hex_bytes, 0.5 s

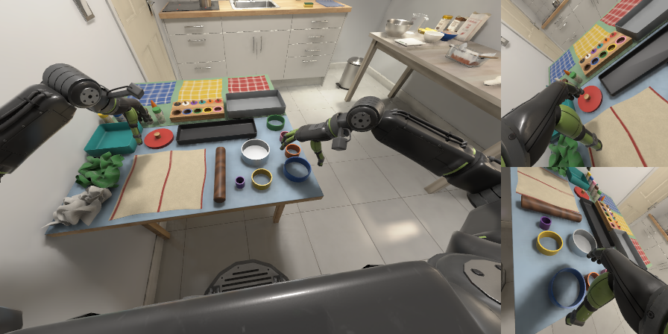R 171 428 380, 0 100 -1, -83 0 56, 96, tips 15 -21 118, 21 115 119, 4 115 120, -13 116 116, -28 113 96. L -357 365 441, 0 100 -1, 14 -1 -99, 96, tips 15 12 123, 21 -106 124, 4 -106 125, -13 -107 122, -28 -104 102. Base. Camera 519, 0 79 61, 100 0 0

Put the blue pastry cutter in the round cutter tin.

8147F1A207F47ED81A000800800800800800800800800800800800800800800800800800800800800800000800800800800800800800800800800800800800800800800800800
